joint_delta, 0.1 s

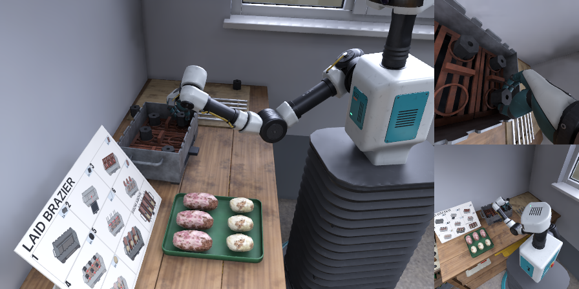R joints 56 -7 71 -44 -101 27, 612 -282 923, -22 -22 -95, 71 -71 0, 35, tips 15 22 125, 23 72 126, 6 72 125, -10 43 56, -22 42 51. Torso joints 256. Base. Camera 633 838 1561, -12 -82 -57, -99 12 3

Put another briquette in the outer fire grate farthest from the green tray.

R494501502501504505485t501512497i499495499m500494498r500500500l500500500 B500500500
